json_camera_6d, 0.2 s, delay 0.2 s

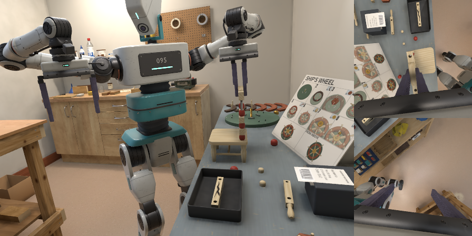R -330 -15 750, 9 96 25, -87 20 -44, 128. L 233 -92 841, 12 97 20, -96 7 28, 17. Base. Camera 392, -9 -96 -25
{"right": {"position": [-0.330, -0.015, 0.750], "rotation": [0.478, 0.181, -0.859, -0.874, 0.199, -0.444], "gripper": 0.128}, "left": {"position": [0.233, -0.092, 0.841], "rotation": [-0.256, 0.224, -0.940, -0.959, 0.066, 0.277], "gripper": 0.017}, "base": [0.000, 0.000, 0.000]}

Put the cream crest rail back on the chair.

{"right": {"position": [-0.330, -0.016, 0.750], "rotation": [0.478, 0.181, -0.859, -0.874, 0.199, -0.444], "gripper": 0.128}, "left": {"position": [0.233, -0.083, 0.845], "rotation": [-0.256, 0.227, -0.940, -0.959, 0.062, 0.276], "gripper": 0.000}, "base": [0.000, 0.000, 0.000]}
